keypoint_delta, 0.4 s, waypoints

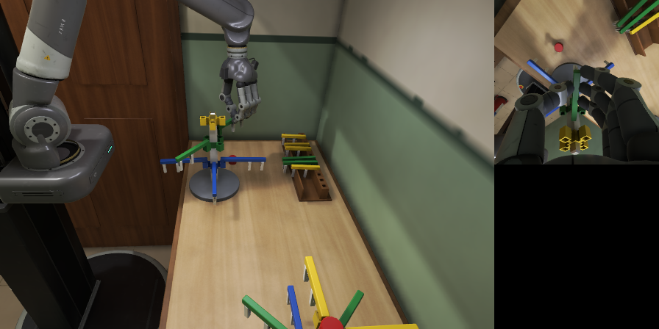R -11 434 891, 4 99 -11, 78 -10 -62, 6, tips 0 -16 176, 30 14 178, 0 13 178, -30 13 178. Base. Camera 675, 2 58 81, 100 -4 0

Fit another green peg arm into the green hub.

R501502500504500496495501504t500522489i500489496m500488495r500489496 B500500500
